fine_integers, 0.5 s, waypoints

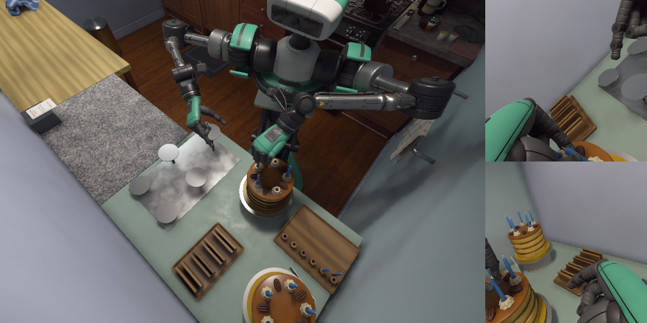R 405 -193 278, 8 75 -65, 100 -8 3, 60, tips 15 -5 124, 15 98 125, 6 44 74, -10 40 66, -22 39 60. L 459 -31 270, 12 -6 -99, -80 58 -13, 0, tips 20 -38 124, 16 -54 126, 7 -45 63, -10 -43 56, -22 -41 51. Base. Camera 824 11 887, -48 -13 -87, -28 96 1
40535,-19305,27751,-17822,-16749,-8511,6031,1466,-453,12436,1484,9785,12538,603,4371,7406,-960,4009,6569,-2168,3934,5955,45876,-3052,27005,-13936,27194,-1646,0,1978,-3815,12367,1620,-5405,12597,660,-4536,6251,-998,-4260,5588,-2167,-4146,5120,0,0,0

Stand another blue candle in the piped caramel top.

40617,-19310,27722,-17823,-16748,-8504,6022,1499,-441,12415,1488,9789,12537,606,4376,7349,-962,4015,6516,-2154,3935,5961,45903,-3058,27434,-13942,27223,-1548,50,1968,-3682,12380,1633,-5522,12610,657,-4534,6233,-1008,-4272,5543,-2138,-4176,5092,-2,5,2
